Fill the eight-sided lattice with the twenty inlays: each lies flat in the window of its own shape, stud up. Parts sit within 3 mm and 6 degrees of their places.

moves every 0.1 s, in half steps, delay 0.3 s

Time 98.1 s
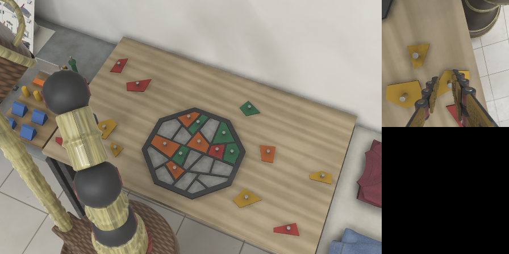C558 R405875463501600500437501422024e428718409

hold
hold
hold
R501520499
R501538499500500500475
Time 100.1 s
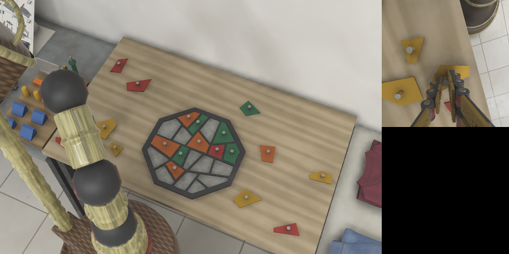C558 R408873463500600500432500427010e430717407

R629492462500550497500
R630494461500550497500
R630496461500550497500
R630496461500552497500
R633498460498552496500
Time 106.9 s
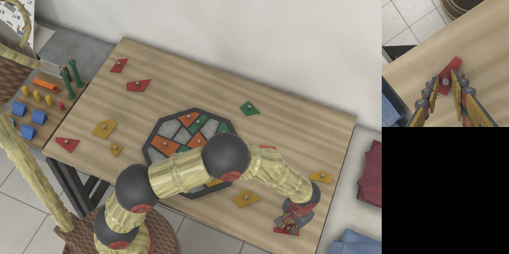C558 R586882385499600500442500581024e520731373

R497498500
hold
hold
R497476500
R494456503
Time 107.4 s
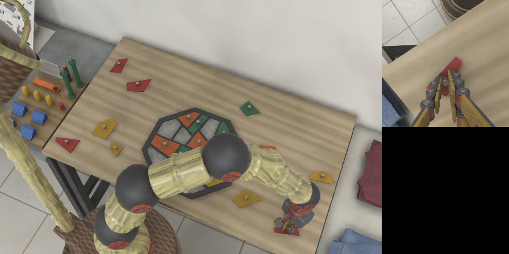C558 R585882385500600500442500581011e520731373

R479444516501494499500
R456452533500486500500
R431462556500478500500
R412474574500472500500
R399486584500466500500
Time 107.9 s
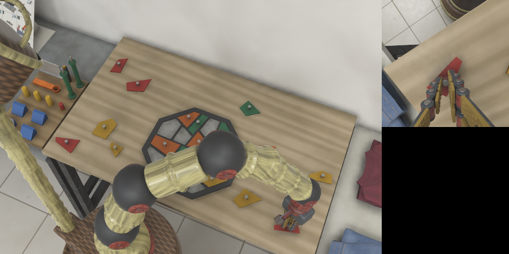C558 R583875387500600500439500580010e513724373

R394490587501464501500
R392494588500464503500
R392496588500464503500
R392498588501464501500
R392496588503464503500
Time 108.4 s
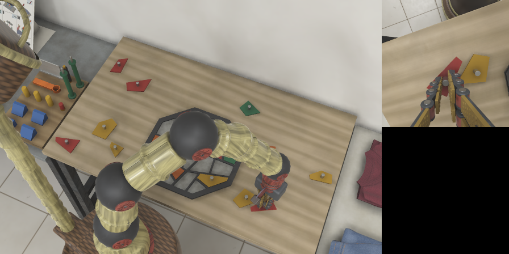C558 R559870407501600500420501560010e498717382

R391496590503464503500
R391498590503464503500
R392500588501462501500
R395500588501462501500
R399504584503466503500
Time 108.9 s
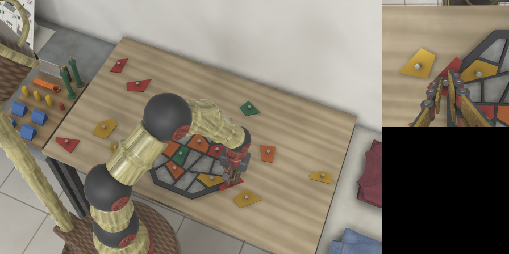C558 R532870430501600499405501532010e484714392

R408510575502470504500
R428512559502476504500
R450510541503482503500
R475504521
hold
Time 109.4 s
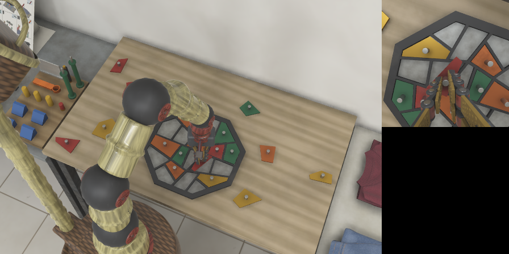C558 R506872451501600499400501502010e474716402

R501498499500500500500
hold
hold
hold
hold
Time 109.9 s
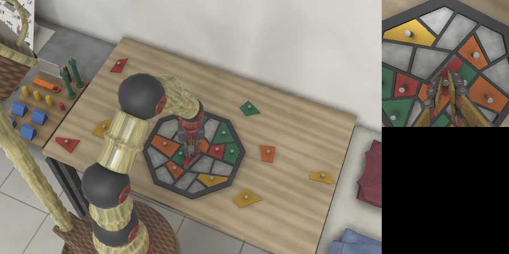C558 R501873455500600500400500496010e473716404

hold
R501496496
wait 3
R500512497
R500528497501498501500
R500532497
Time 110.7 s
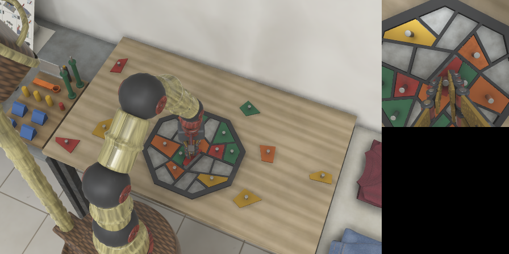C558 R501873455500600500400500496010e473716404

R501522499
R500512497
R500508497
hold
hold
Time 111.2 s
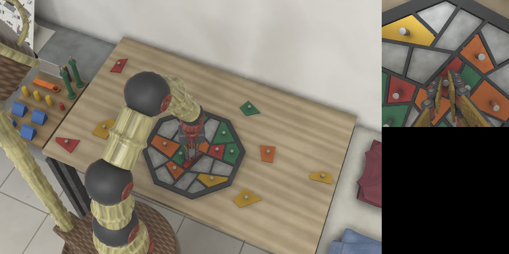C558 R501880455500600500400500495010e476720408

hold
R500498497500500500514
hold
hold
hold
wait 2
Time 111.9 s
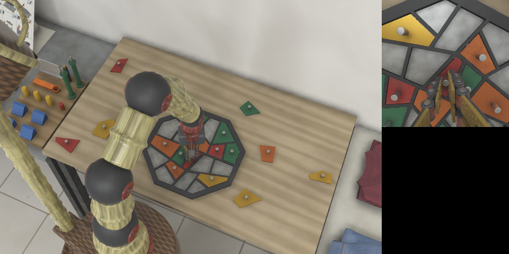C558 R501881455500600500400500495012e476721409

hold
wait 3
R501472499
R497448497
R477448501
R449470502500498500500
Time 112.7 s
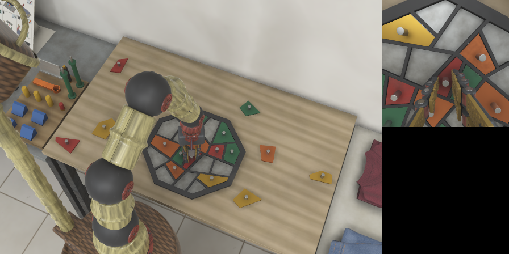C558 R501881455500600500400500495024e476720408

R421486511500496500500
R400490516500496500500
R383494516499494501500e449492513
R375494517
R373496515500494503500
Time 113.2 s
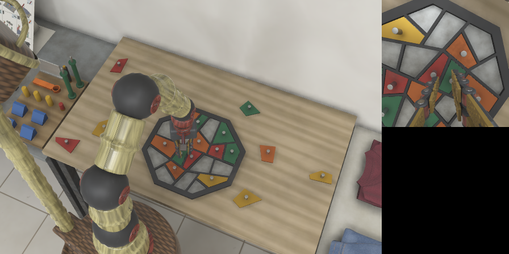C558 R489872457500600500400501494024e466715404

R373498515
R375498517501496501500
R375500520501494501500
R380506517502494504500
R390510515
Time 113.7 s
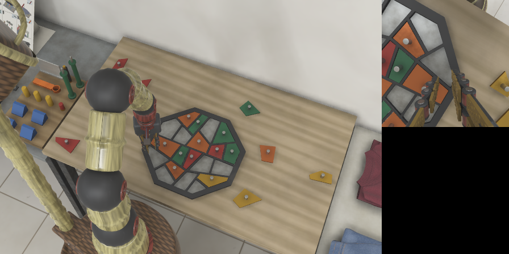C558 R457872462501600500401501489024e451714406

R415512511502498504500
R441512508500496503500
R469508501500498503500
hold
hold
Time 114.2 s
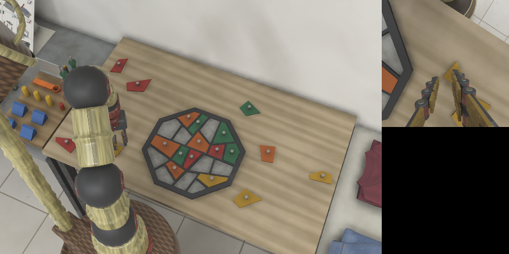C558 R430875466501600500401501486024e439716411

hold
R501518499
R501538499500500500475
R501536499
R500516500
